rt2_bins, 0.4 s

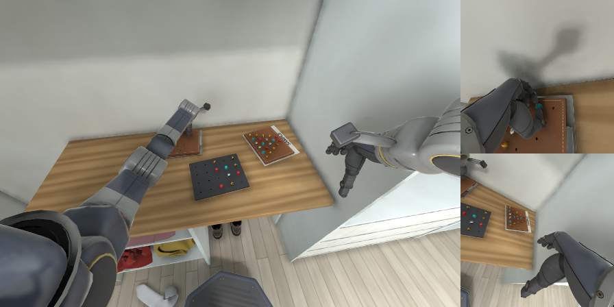R 390 -181 297, 0 0 -100, 100 2 0, 96, tips 15 -12 123, 21 106 124, 4 106 125, -13 107 122, -28 104 102. L 722 363 19, 0 0 -100, -65 -76 0, 5, tips 18 -32 106, 19 -60 108, 7 -44 64, -10 -42 57, -22 -41 52. Base. Camera 111 15 620, 65 13 -75, 19 -98 0

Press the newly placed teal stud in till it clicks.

0 128 128 128 128 128 128 0 128 128 128 128 128 128 128 128 128 128 128 128 128 128 128 128 126 136 128 128 128 254 128 124 128 128 136 128 127 128 134 128 128 134 129 129 133 128 128 128
